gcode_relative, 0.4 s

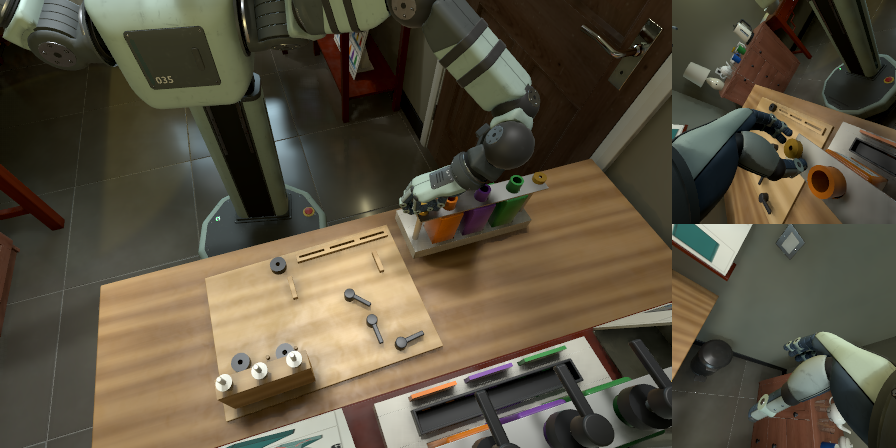R 476 -329 1239, 1 1 -100, 96 -29 0, 81, tips 13 -10 103, 18 89 104, 3 90 105, -11 90 102. L 405 455 933, 0 1 -100, 8 100 1, 35, tips 13 -16 105, 20 -63 105, 5 -63 105, -8 -34 55. Base. Camera 812 277 1536, -54 1 -84, 7 100 -3

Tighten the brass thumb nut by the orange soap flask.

T1 G91 G1 X-0.5 Y-0.2 Z0.2
T2 G91 G1 X1.0 Y-1.0 Z0.4 A-0.1 B0.0 C45.8 S34.9
